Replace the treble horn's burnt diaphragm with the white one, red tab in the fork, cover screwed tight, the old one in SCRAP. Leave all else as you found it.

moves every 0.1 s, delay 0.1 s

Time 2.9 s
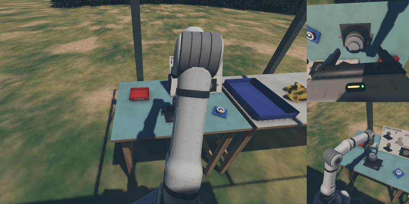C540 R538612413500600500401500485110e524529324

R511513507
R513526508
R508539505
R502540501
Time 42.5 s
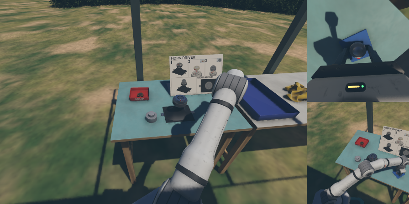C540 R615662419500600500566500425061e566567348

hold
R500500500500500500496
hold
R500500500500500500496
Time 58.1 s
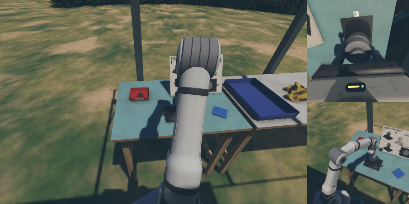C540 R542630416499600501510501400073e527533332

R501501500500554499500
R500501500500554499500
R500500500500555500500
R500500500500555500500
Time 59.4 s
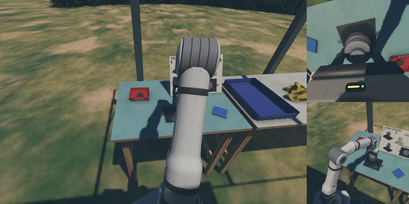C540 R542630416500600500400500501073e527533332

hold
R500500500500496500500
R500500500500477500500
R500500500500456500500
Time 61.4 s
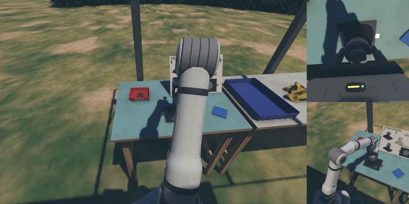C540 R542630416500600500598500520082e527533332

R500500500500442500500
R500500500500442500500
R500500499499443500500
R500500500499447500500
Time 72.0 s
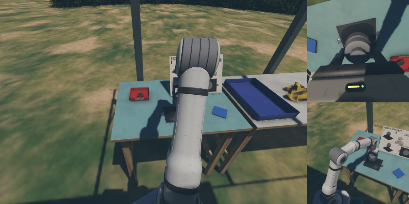C540 R542631416500600500400500501079e527534332

R499501500500479500500
R500500500500459500500
R500500500500449500500
R500500500500447500500
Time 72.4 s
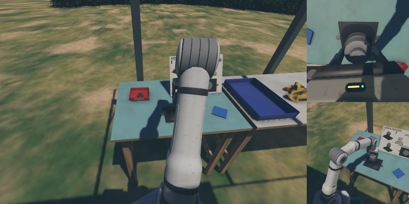C540 R542631416500600500402500481082e527534332

R500500499499447500500
R500499499499447500500
R500500500500447500500
R500500500500447500500
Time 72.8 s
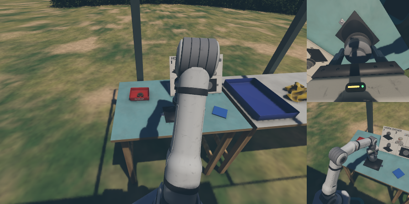C540 R542631416500600500451500413082e527534332

R500500500499447500500
R500499500499447500500
R500500500499447500500
R500500500500447501500
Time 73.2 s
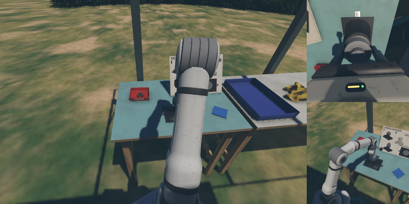C540 R542631416500600500526500403082e527534332

R500500500500447501500
R501500500499447500500
R500499500499447500500
R500500500500447500500
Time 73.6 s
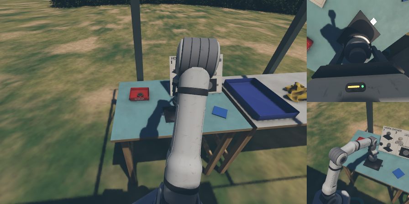C540 R542631416500600500586500449082e527534332

R500500499500447500500
R500500499500447500500
R500500500499447500500
R500500500499447500500
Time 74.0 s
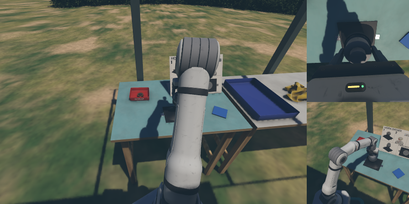C540 R542631416500600500597500524082e527534332

R500499500500447500500
R500499500500451500500
R500500500500469500500
R500500500500488500500
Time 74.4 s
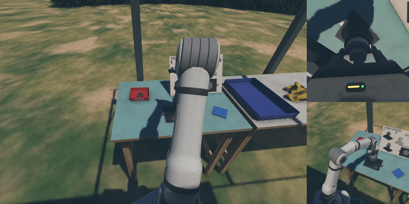C540 R542631416500600500554500584082e527534332

R500500500
R500499500500500500460
R500500500500500500460
R500500500500500500460
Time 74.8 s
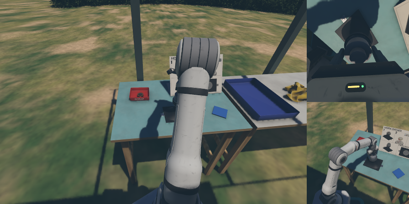C540 R542631416500600500545500589080e527534332

R500500500500500500460
R500500500500504500490
R500500500500524500490
R500500500500545500490
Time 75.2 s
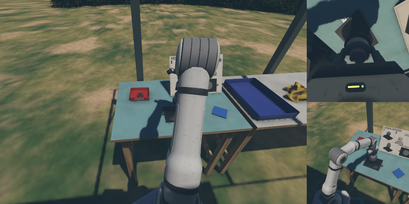C540 R542631416500600500547500589073e527534332

R501500500500555500500
R501500500501557500500
R501500500501557499500
R501500500501557499500
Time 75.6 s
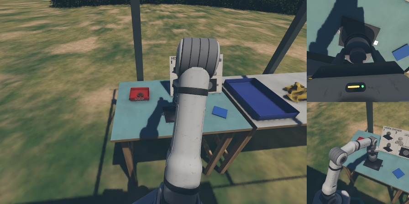C540 R542631416500600500594500535073e527534332

R501500500501557499500
R501500500501558499500
R501500500501558499500
R501500500500557499500
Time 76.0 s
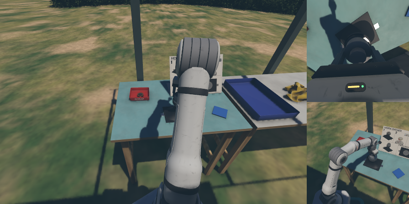C540 R542631416499600500589501454073e527534332

R501500500500557499500
R501500500500558499500
R501500500500558498500
R501500500500557498500
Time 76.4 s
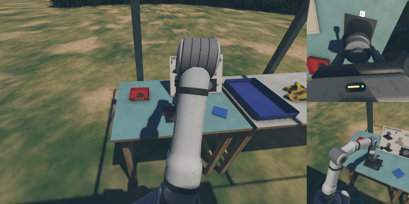C540 R542631416499600500536500407073e527534332

R501500500500557499500
R501500500500557499500
R501500500500557499500
R501500500500556499500
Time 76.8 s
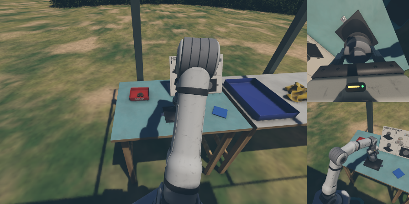C540 R542631416499600500445500416073e527534332

R501500500500551499500
R501500500500544499500
R501500500500536499500
R501500500500529499500
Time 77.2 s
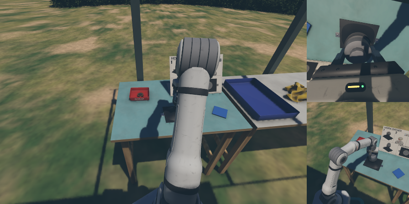C540 R542631416499600500404499474073e527534332

R501500500500520499500
hold
hold
hold
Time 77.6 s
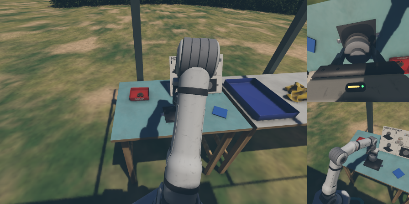C540 R542631416499600499400499498073e527534332

R501500501501503499517
hold
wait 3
R500500501
hold
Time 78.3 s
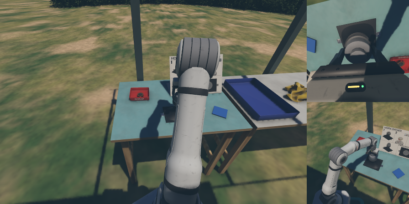C540 R542631416500600500400500500086e527534332

hold
R500494500500500500520
R500483500
R500469499
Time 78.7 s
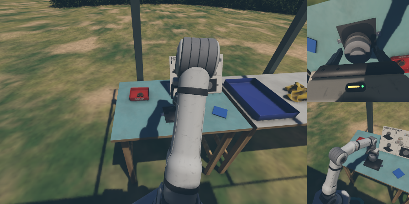C540 R542631416500600500400500501099e527534332

R500458499
R499453495
R498456487
R497465482
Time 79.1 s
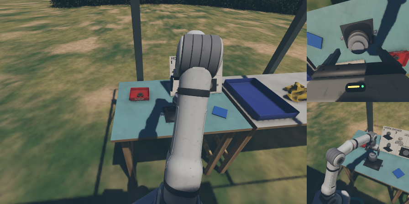C540 R542615415500600500400500501110e526530326

R497477483
R498489489
R499496495
hold
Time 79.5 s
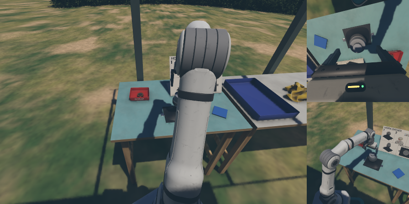C540 R541604409500600500400500501110e524526319

hold
hold
hold
hold
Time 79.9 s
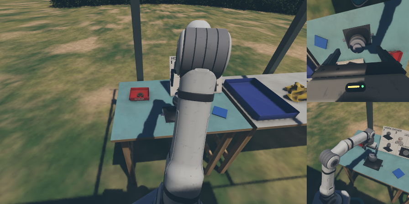C540 R541604409500600500400500501110e524526318

hold
hold
hold
hold
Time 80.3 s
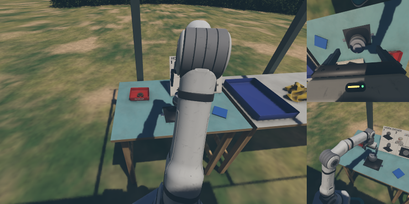C540 R541604409500600500400500501110e524526318

hold
hold
hold
hold
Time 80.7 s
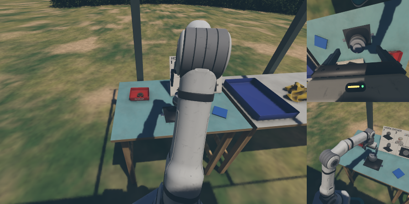C540 R541604409500600500400500501110e524526318

done
